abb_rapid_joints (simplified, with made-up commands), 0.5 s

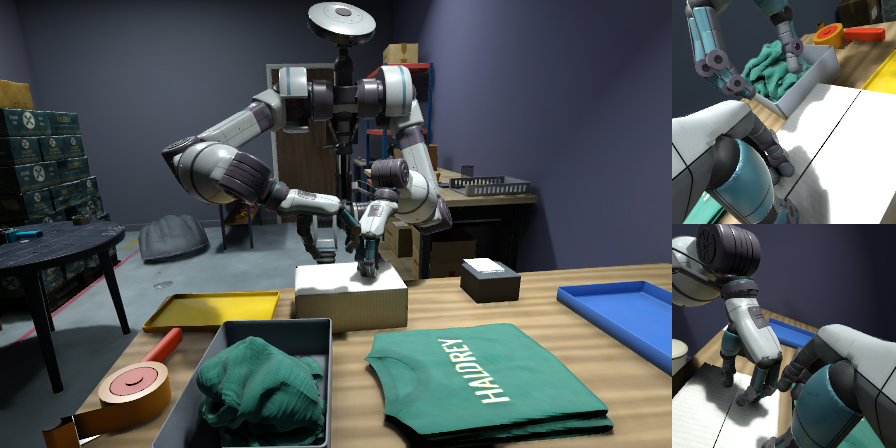R joints 67 42 -64 81 118 -66 -56, 679 -106 210, -19 31 -93, 15 95 29, 59, tips 21 10 153, 30 89 155, 6 89 155. L joints 30 13 -31 111 18 -85 11, 613 -16 126, 0 -1 -100, -89 46 0, 29, tips 16 -26 155, 30 -75 155, 6 -76 155. Torso joints 561. Base. Camera 1473 -172 473, -96 8 -26, 9 100 -3
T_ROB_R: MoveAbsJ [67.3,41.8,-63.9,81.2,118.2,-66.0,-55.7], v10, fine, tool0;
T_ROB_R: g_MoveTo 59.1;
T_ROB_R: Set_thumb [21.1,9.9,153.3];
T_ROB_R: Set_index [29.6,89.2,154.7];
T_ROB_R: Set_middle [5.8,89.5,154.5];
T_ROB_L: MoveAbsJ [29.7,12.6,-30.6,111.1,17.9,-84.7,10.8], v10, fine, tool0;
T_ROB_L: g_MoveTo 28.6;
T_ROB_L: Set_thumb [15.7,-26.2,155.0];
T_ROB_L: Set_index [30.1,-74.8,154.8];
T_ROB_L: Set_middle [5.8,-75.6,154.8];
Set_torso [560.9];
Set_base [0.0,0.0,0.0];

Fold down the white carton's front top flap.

T_ROB_R: MoveAbsJ [79.8,40.7,-70.9,83.8,104.8,-66.9,-27.3], v200, fine, tool0;
T_ROB_R: g_MoveTo 44.8;
T_ROB_R: Set_thumb [21.3,24.8,153.4];
T_ROB_R: Set_index [29.6,89.1,154.8];
T_ROB_R: Set_middle [5.8,89.4,154.6];
T_ROB_L: MoveAbsJ [28.7,13.0,-30.8,110.7,17.5,-82.4,10.2], v20, fine, tool0;
T_ROB_L: g_MoveTo 6.2;
T_ROB_L: Set_thumb [18.3,-48.6,151.2];
T_ROB_L: Set_index [30.0,-76.2,154.6];
T_ROB_L: Set_middle [5.8,-74.7,154.8];
Set_base [0.0,0.2,0.0];
